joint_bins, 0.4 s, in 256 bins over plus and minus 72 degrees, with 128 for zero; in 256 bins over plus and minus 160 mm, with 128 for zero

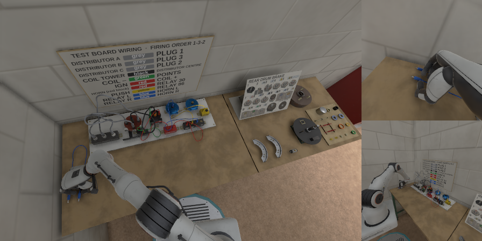R joints -50 58 75 -97 -52 108, 370 660 11, -34 12 -93, 0 99 12, 9, tips 25 45 154, 25 88 157, 9 62 106, -14 57 94, -30 55 84. Torso joints 539. Base. Camera 300 244 989, 42 -14 -89, -9 -99 11

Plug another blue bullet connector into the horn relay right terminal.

127 130 125 124 128 132 17 128 128 128 128 128 128 128 128 128 128 128 128 128 128 128 128 128 128 128
